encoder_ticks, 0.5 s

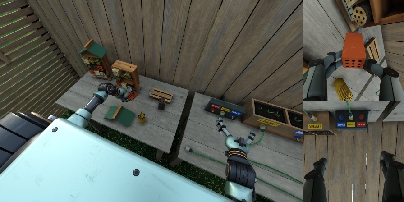R joints -30 4 128 -13 -25 -77, 479 -265 297, 96 -8 -28, 6 100 -7, 126, tips 0 -75 146, 12 74 147, -12 74 147. L joints 1 33 82 -125 55 -47, 540 389 128, 53 -27 -81, 65 -49 58, 44, tips 0 31 145, 12 -31 147, -12 -31 146. Torso joints 931. Base. Camera 118 30 841, 52 22 -83, 40 -92 0
1707,2091,3503,1901,1767,1167,126,0,-75,146,12,74,147,-12,74,147,2060,2423,2986,626,2669,1509,44,0,31,145,12,-31,147,-12,-31,146,931,0,0,2048

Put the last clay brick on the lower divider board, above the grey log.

1707,2092,3503,1901,1767,1169,126,0,-75,146,12,74,147,-12,74,147,1936,2464,3061,573,2394,1125,29,0,7,138,12,-12,141,-12,-11,141,931,0,0,2048
